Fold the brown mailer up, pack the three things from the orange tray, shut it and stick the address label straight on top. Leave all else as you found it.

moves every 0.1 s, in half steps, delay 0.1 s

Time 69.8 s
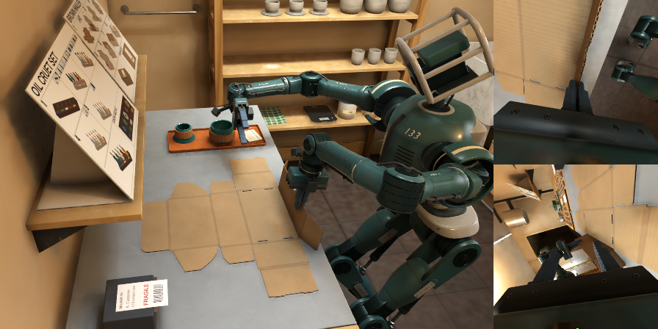C534 R506680562517528405495596527064e568664636 L545703496484599497597516518003e587638432

R520476523 L510466501502500492500
R519478521503502501500 L521434504503500482500
R513484513 L539416503504500479500
R505500504502500499500 L555412502504502479500
R502534492505500492500 L569412499504502479500
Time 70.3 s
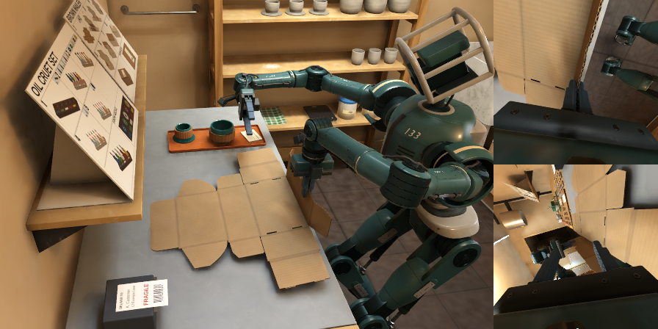C534 R511675566515531406495595530064e574661642 L551690497496600499598504518002e589634432

R503564482507500484500 L578412498503502477500
R505580476508500482500 L580414497503502477500e529464490
R503578477507500484500 L575418497504502479500e528466493
R504550486504500491500 L550448498
L521480499501500495500
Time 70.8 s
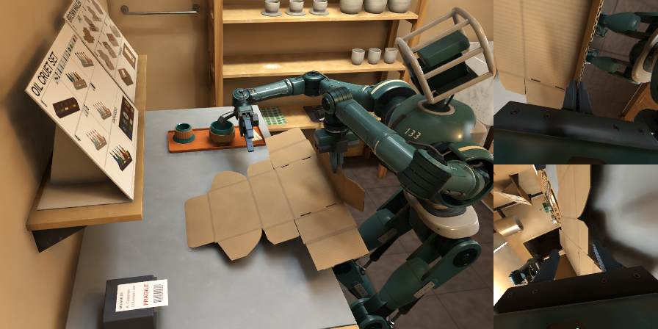C534 R511691562519534408507593536064e571665639 L570668496514599503598486516002e596625429

R500502500502500499500
L500500500499500498500
hold
hold
R504520486496500498500
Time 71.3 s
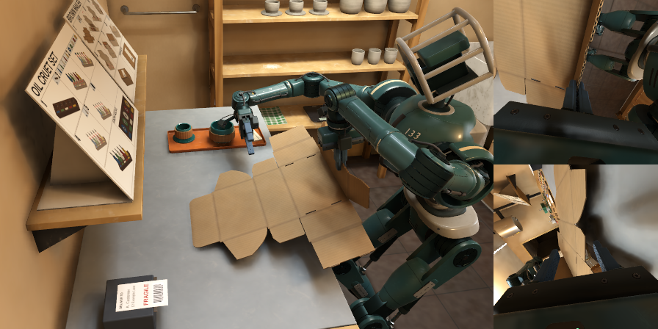C534 R512692562520534408508593536064e571666639 L571667496515599502597485516002e597625429

R508540470495500496500
R509548457496500493500
R511538452497500495500
R514526441496500498500
R512514430
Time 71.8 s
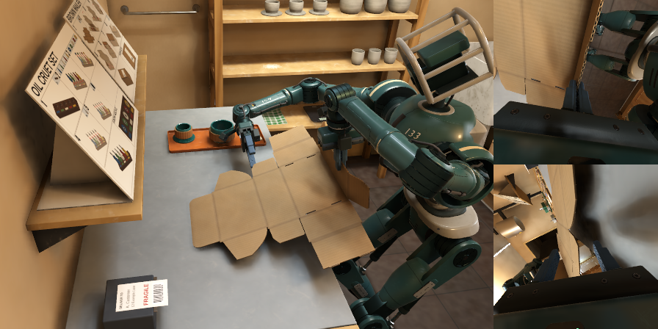C534 R514701552521530407511594533064e569671636 L571667496515599502597485516002e597625429

R511508428497502499500e485504479
R510506431495502499500
R512506437493502500500
R510504446490502499460
R506500466482504497500
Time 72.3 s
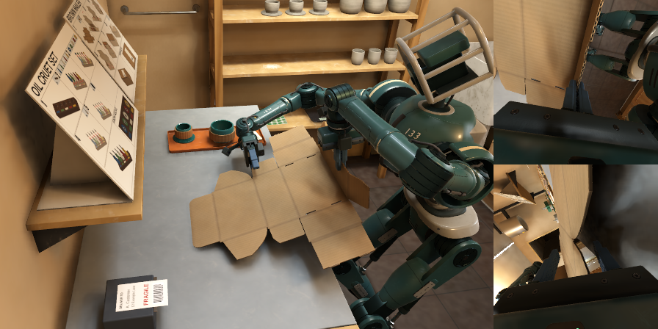C534 R517703535520526405512595529064e566674630 L571667496515599502597485516002e597625429

R502496485472504496500
R501494497466506494500
R501494497469506495460
R499496498480504498466
hold
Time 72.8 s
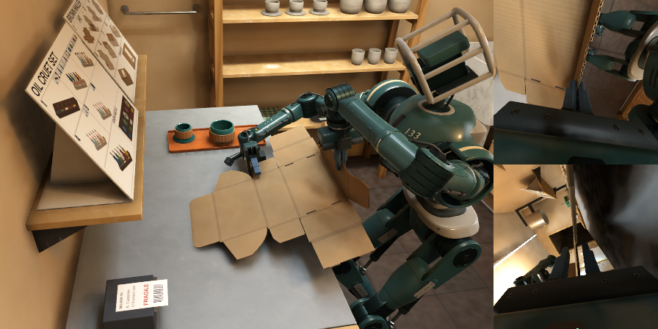C534 R517701531516502401517598505021e567683629 L571667496515599502597485516002e597625429

hold
hold
L500500500
hold
hold
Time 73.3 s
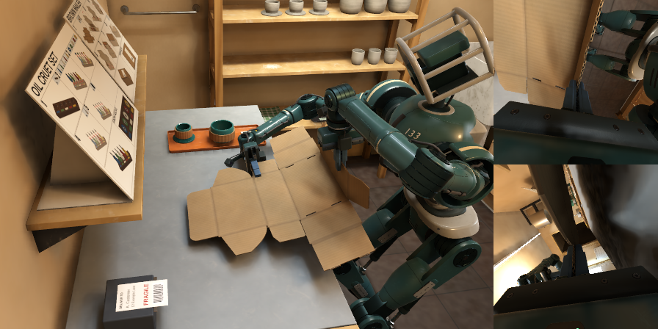C534 R517701531516500401518598503003e568684628 L571667496515599502597485516002e597625429

R500500500500500504500 L498500501
R492498502498500515500 L494508501501500502500
R485496502497500530500 L488518503500500504500
R478494502494498541500 L483526503500500507500
R473492502494498548500 L481530504499500510500
R473490502493498555500 L479534503500500512500
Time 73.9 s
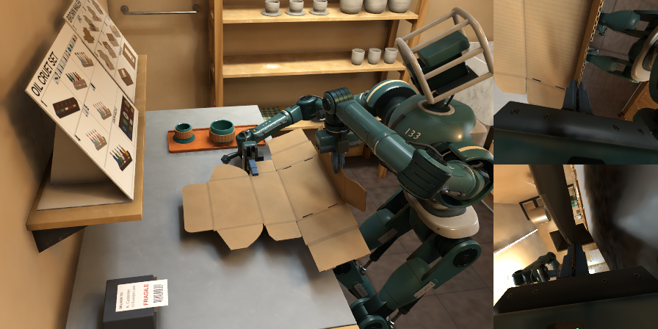C534 R514700532515499401502600500003e567685626 L569671497513599501598487516002e595626430

R474490504492498558500 L477538504500500512500
R477490504492498561500 L475540505500500512500
R481492504492498561500e490498483 L475540505499500510500
R484494505492498561500 L475538505499500510500
R487496505492498558500 L477540504499500510500
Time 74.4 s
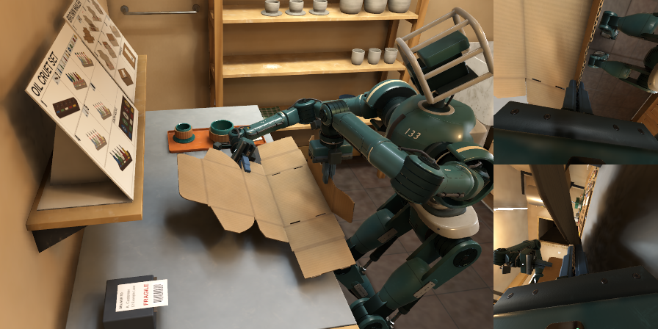C534 R507698533515499401454589492003e564686621 L563681498503600500599497516002e593629430

R491498508492498558500 L477540504500500512500
R495500508493498560500 L478540506499500510500e491506505
R497502506492498561500 L477540504497500511500
R498506508492498558500 L475538505497500511500
R500510507493500555500 L477536504499502510500
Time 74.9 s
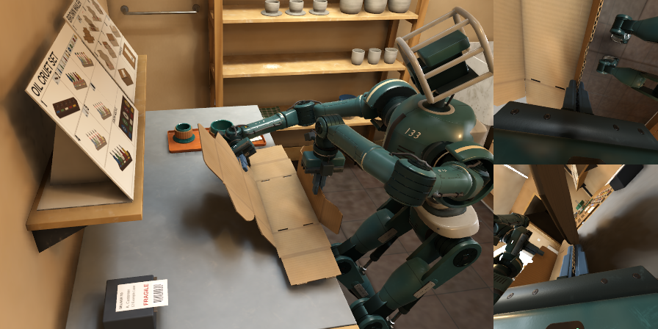C534 R505697535516499401417554486003e564688619 L557692499494600499598506517002e590632431

R502510508494500552500 L480534505498502508500
R502510508495500547500 L484530505498500508500
R501512506497500541500 L484528505499500505500
R500512504497500534500 L487524501499502505500
R502510503498500529500 L489518502
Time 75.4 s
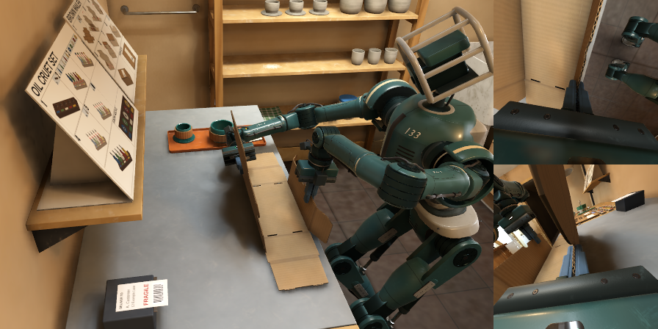C534 R505700537516499401402511484003e566691619 L551702501486599498597514517002e587636433

R501508502499500517500
hold
L500500500500502500500
hold
hold
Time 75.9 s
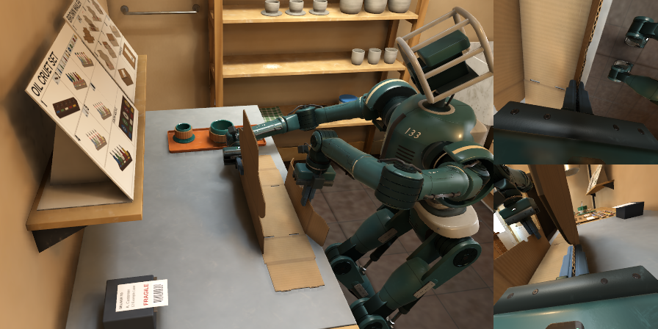C534 R506701537517498401401502483003e566692618 L550703501484599497597516517002e587637434

L501500502500502500517
hold
hold
hold
L499494498500500500525
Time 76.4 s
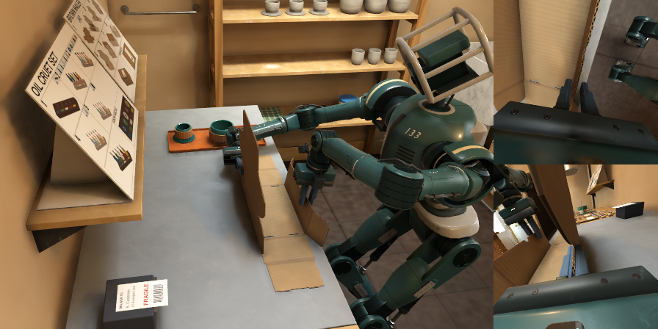C534 R506701537517498401401502483003e566692618 L550703501484599498597516516020e587637434

L501464497
L506436494504500500540
L533440481521500497533
L561464462539502495500
L579486449551502495500
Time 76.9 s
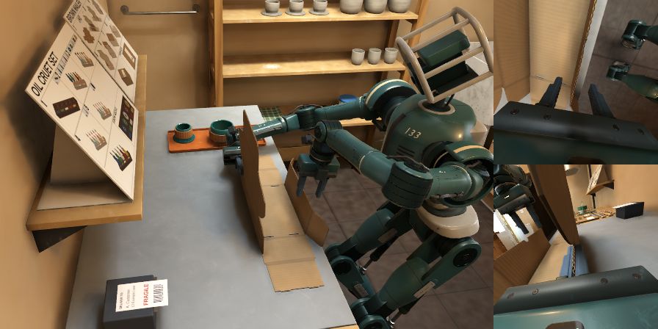C534 R506701537517498401401502483003e566692618 L553693499485599503598515517055e591634429

L587496446555502495500e640566380
L589502447557504494500e661576395
L583508448555504495500e669578421
L560536455545502497500
L532564465535502500500
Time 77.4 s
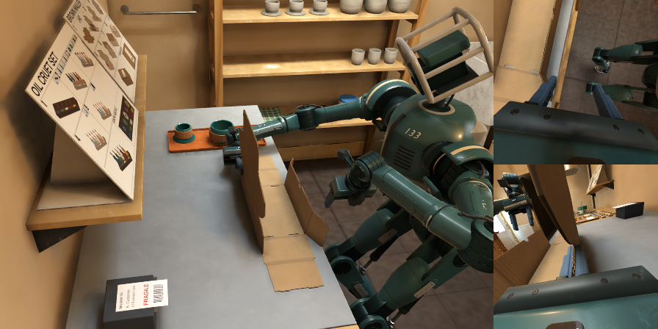C534 R506701537517498401401502483003e566692618 L576693484488584552598503518070e635654399

L515584470529502502500
L502584471524500502500
L479566476517500501500
L455542478508500502500
L436520482503500501500
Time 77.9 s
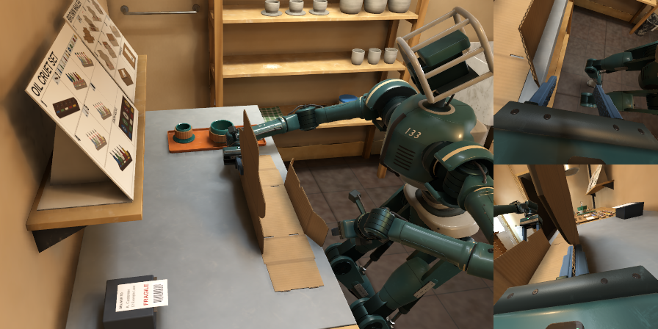C534 R506701537517498401401501483003e566692618 L577710477488572569598500518070e645661398

L426506486
Re499498503 L421500493e433494509
L425502507500500500490
L436502529
L446502546500500500477
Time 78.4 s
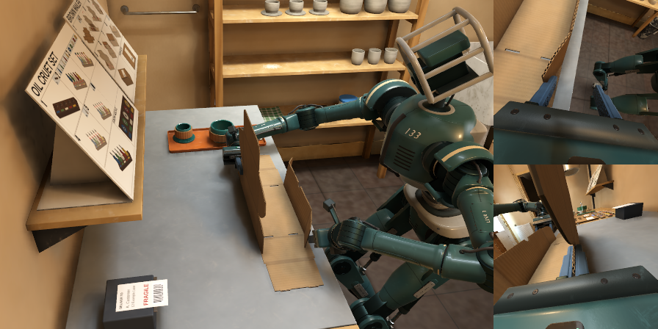C534 R505701537516499401401501484003e566692618 L559713474487570570598501518065e630661400

L463500559
L477500567
L486500571
L489500567500500500460e449490523
L495500543500502500460
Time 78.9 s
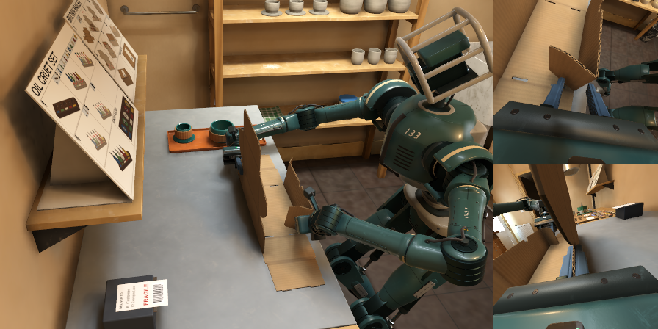C534 R505701537517499401401501483003e566692618 L549713489487570570598501518042e615661405

L499498517500500500467
L500500500500500500500
hold
R498504501504502502500 L503500501
hold
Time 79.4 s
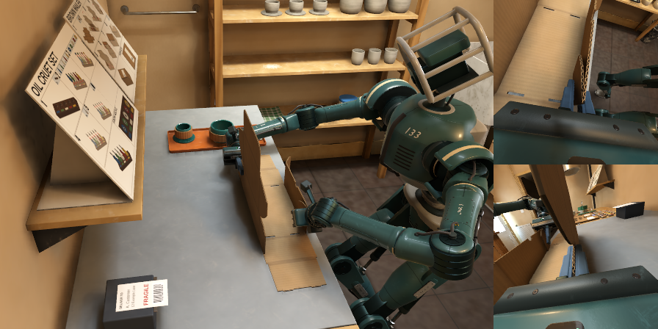C534 R506701537517499401401502483003e566692618 L548713494486570570598501519008e611660407

hold
hold
L503500501499504498513
hold
hold
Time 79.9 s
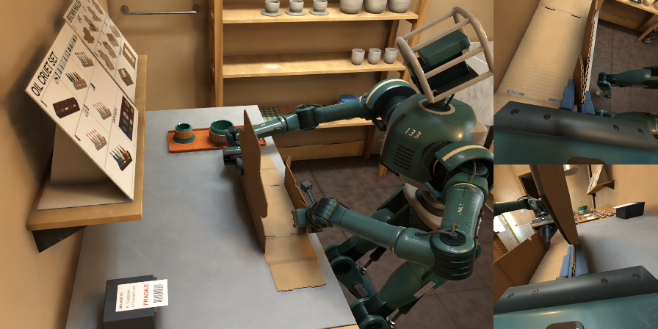C534 R506701537517499401401501483003e566692618 L549713494486571569598501519016e611660407

hold
L503500477502502499519
L507500433502500499500
L499494401505494504500
L482482395513488511500
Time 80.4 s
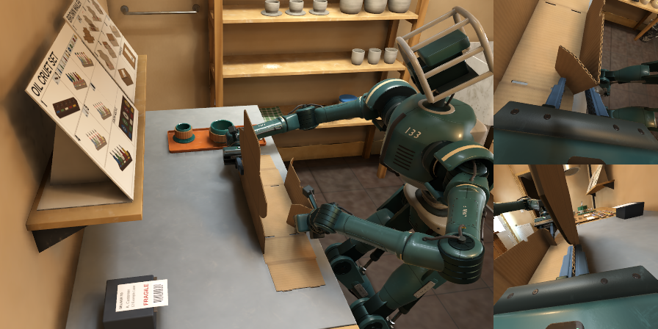C534 R506701537517499401401501483003e566692618 L549713485486570570598500519040e615660405

L461472402521484516500
L446466409527482519500
L430470421526482520500
L411482441521484516500
R497504499 L399492462516486511500e446514518
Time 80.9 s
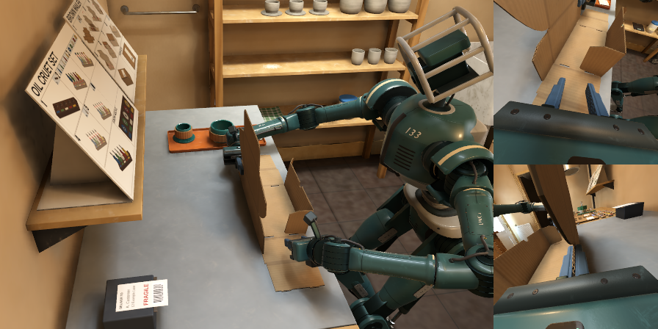C534 R506701537517499401401501483003e566692618 L537705461466552578594510534040e628664400

L392496475513486511500
L390498479511486510500
L391502481511486510500
L411502504509492507520
L450502541504502500500
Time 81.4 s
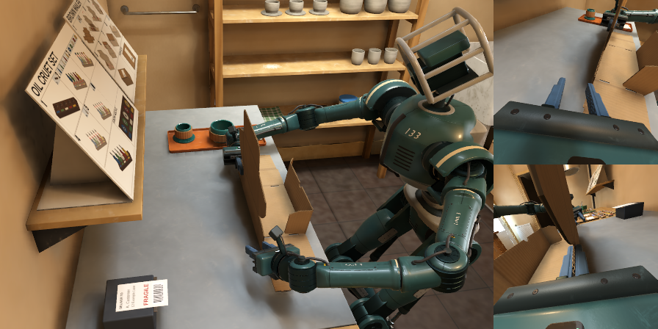C534 R506701537517499401401501483003e566692618 L510705455453539579588513545040e611670408

L499500561501510495500
L544500551500514493500
L567500542504522491500
L565500550510530489500e503496498
L541498566523532491500e478516518
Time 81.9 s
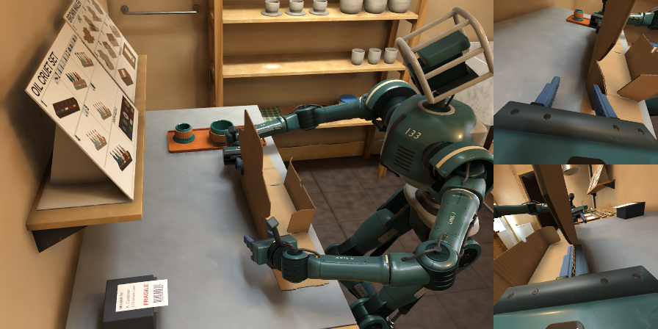C534 R506701537518499402402501482003e566692618 L515705467466539586594507534059e607671410

L512498574538524498500e465546535
L488500577550516505483e458568551
L474500574552506509500
L475500556539502507460
L487502529518500503460
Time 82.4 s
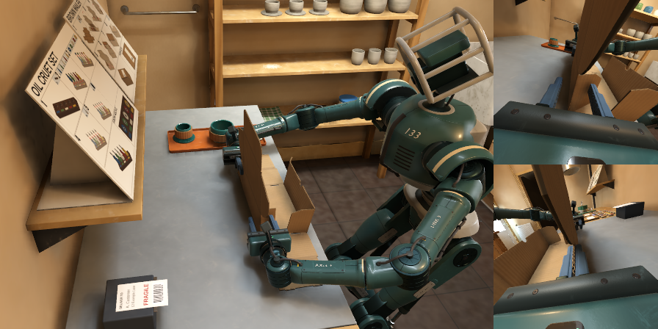C534 R505701537517499401401501483003e566692618 L516704485481504598598500519045e599683420

L494500506505498501460
hold
hold
hold
hold
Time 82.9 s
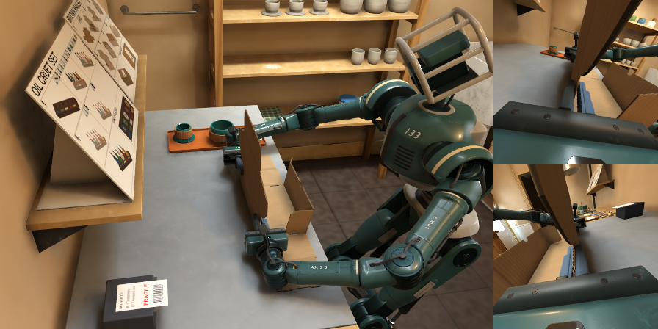C534 R506701537517499401401501483003e566692618 L514704487481499598598500519007e597687423

hold
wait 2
L498502501498498501513
hold
hold
L500500500
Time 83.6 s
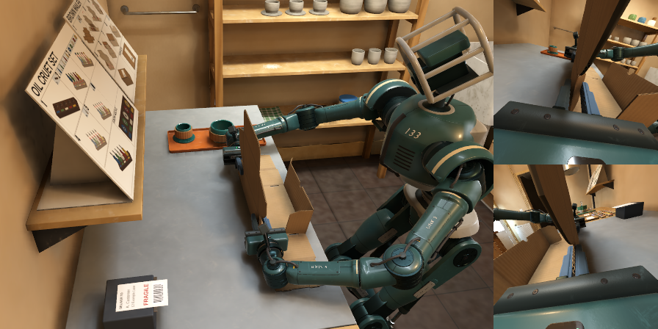C534 R505701537516499401401501483003e566692618 L514705487481500598598501519020e597686423

L503500477
L512500437
L519500410500496488480
L524498407497488472500
L527494419494482455500
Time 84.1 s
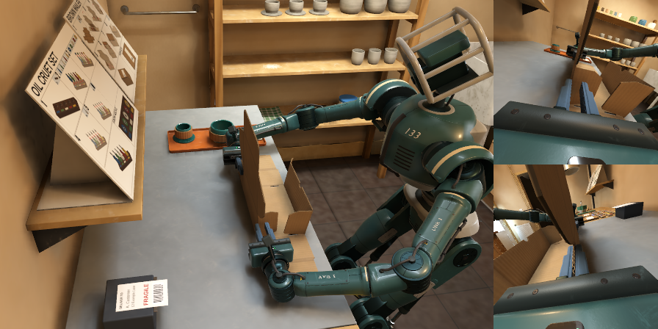C534 R505701537516499401401501484003e566692619 L518704472477502597597492523008e603684417

L528492430493478446500e561450443
L528492437493478441500
L529492439495476440500
L527494440495474440500
L526498438497474439500
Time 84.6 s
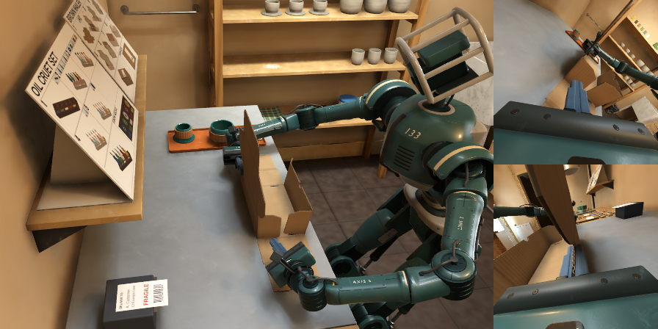C534 R505701537516499401401501484003e566692618 L525702456464521591577452541000e616674406

L522500438499472440500
L518504440503470442500
L512508442507468445500
L509510441511464447500
L505514441513462451500
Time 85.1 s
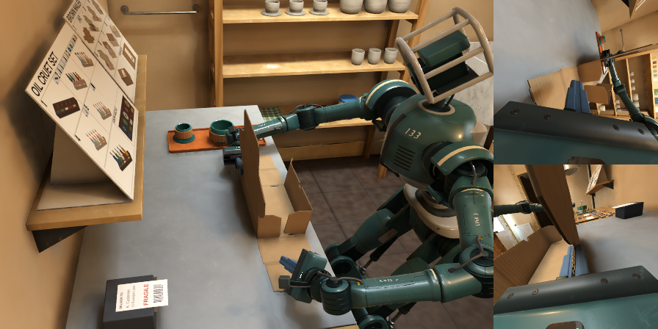C534 R505701537516499401401501484003e566692619 L530703441456539581530422554000e626666401

L504518440514462452500
R500484500 L503528442512470461500
R500452500 L504540451506484478500
R500422500 L506540466502494492500e489504502
R500412500 L504522484
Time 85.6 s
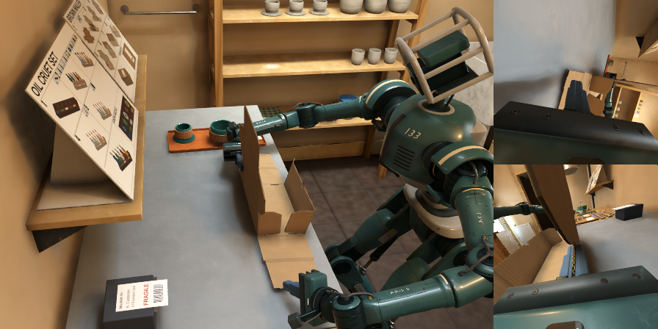C534 R505695537516500401401501484003e566690620 L531710426450547573491413549000e629664400

R500412500
R500414500496500500500
R499432498 L497500511
R500464500 L494498529
L490496546
